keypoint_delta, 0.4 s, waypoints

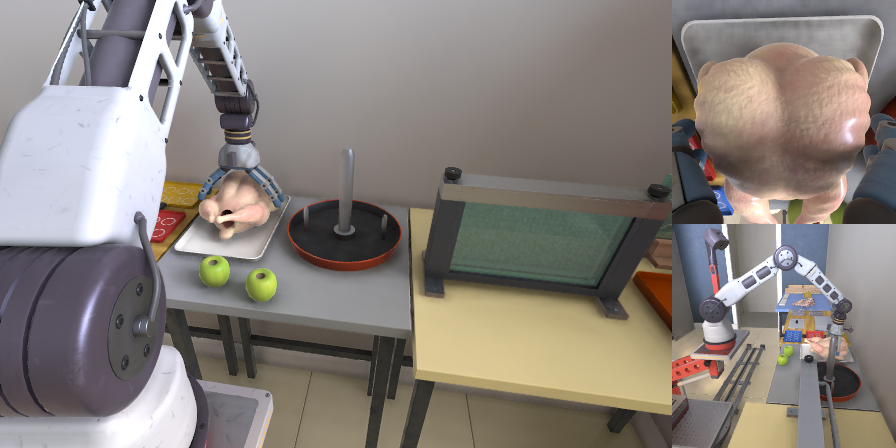R -223 472 819, -2 99 -14, 99 0 -14, 126, tips 18 -96 131, 18 95 133, -18 97 133, -18 -96 133. Base. Camera 520, 1 55 84, 100 -3 0

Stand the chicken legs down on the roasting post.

R500505499500499501500499498t500503502i500498501m500499500r500502501 B500500500
